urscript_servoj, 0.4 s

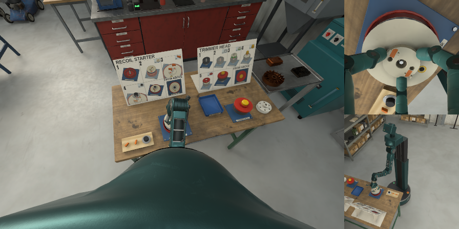R joints -1 11 111 10 -83 167, 489 23 86, 0 0 -100, -96 -28 0, 51, tips 0 -34 151, 29 17 151, -29 17 151. Torso joints 703. Base. Camera 98 6 782, 51 4 -86, 9 -100 0
servoj([-0.0119, 0.1916, 1.9321, 0.1739, -1.4439, 2.9072])
rq_move(168)
set_thumb([0.000, -0.034, 0.151])
set_index([0.029, 0.017, 0.151])
set_middle([-0.029, 0.017, 0.151])
set_torso([0.703])
set_base([0.000, 0.000, 0.0000])

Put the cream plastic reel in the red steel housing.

servoj([-0.0118, 0.1690, 1.8777, 0.1764, -1.3674, 2.8935])
rq_move(193)
set_thumb([0.000, 0.000, 0.135])
set_index([-0.012, -0.004, 0.125])
set_middle([0.012, -0.005, 0.125])
set_base([0.000, 0.000, 0.0002])
